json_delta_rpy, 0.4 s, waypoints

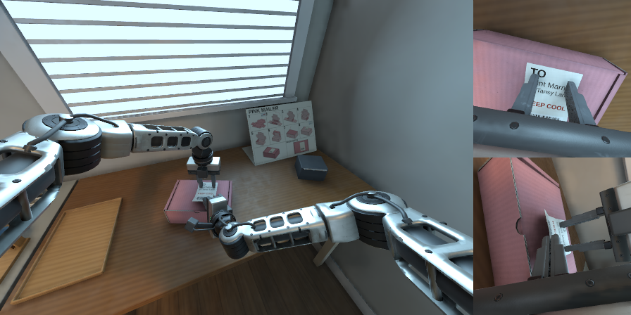R 468 131 101, 77 53 -35, 40 2 91, 0. L 554 147 93, 0 0 -100, 4 -100 0, 39. Base. Camera 126 5 547, 80 5 -59, 6 -100 0

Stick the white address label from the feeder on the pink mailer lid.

{"right": {"position": {"x": -0.6, "y": 0.0, "z": 0.8}, "rotation": {"roll": -0.1, "pitch": 0.2, "yaw": 0.0}, "grip": 0.11}, "left": {"position": {"x": -0.8, "y": 0.2, "z": -4.8}, "rotation": {"roll": -0.1, "pitch": 0.1, "yaw": -0.1}}, "base": {"forward": 0.2, "left": 0.0, "turn_left": 0.0}}
